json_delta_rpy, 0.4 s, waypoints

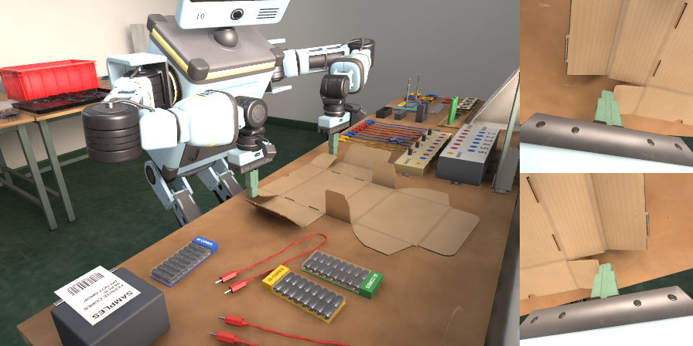R 381 -155 37, 1 -1 -100, 2 -100 1, 0. L 376 219 36, 1 -1 -100, 1 -100 1, 0. Base. Camera 978 -711 445, -65 64 -40, 71 70 -5

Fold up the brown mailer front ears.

{"right": {"position": {"x": 0.4, "y": -8.2, "z": -12.6}, "rotation": {"roll": 1.5, "pitch": -0.1, "yaw": 0.0}}, "left": {"position": {"x": 0.5, "y": 7.3, "z": -12.0}, "rotation": {"roll": -1.5, "pitch": 0.1, "yaw": 0.0}}}
